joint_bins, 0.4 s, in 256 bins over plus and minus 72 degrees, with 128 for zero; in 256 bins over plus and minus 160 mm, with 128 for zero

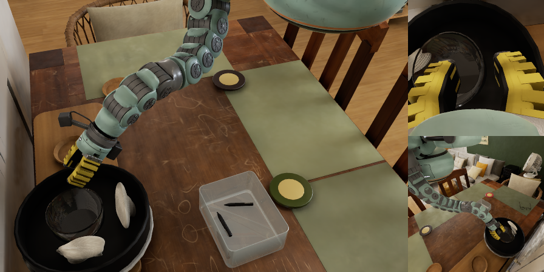R joints -70 10 -11 18 -36 -20 -147, 375 508 164, 39 61 -70, 76 -64 -13, 37. Torso joints 697. Camera -146 904 871, 32 -63 -71, -89 -45 1

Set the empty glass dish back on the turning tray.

122 127 127 135 127 121 118 105 128
